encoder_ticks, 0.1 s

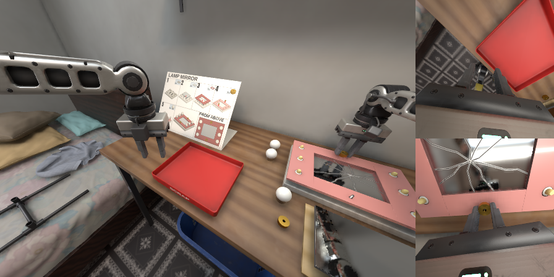R joints 97 44 -107 42 -78 86 -166, 562 -453 838, 0 0 -100, 30 95 0, 25. L joints 122 46 -117 108 110 -81 63, 421 200 901, 0 0 -100, 13 -99 0, 42. Torso joints 287. Base. Head 6 36. Camera 127 9 1176, 81 8 -58, 10 -100 0
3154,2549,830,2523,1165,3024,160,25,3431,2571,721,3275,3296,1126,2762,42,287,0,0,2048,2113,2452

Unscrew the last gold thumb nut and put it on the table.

3154,2550,830,2527,1165,3024,163,16,3431,2571,721,3275,3295,1126,2762,42,287,0,0,2048,2113,2452
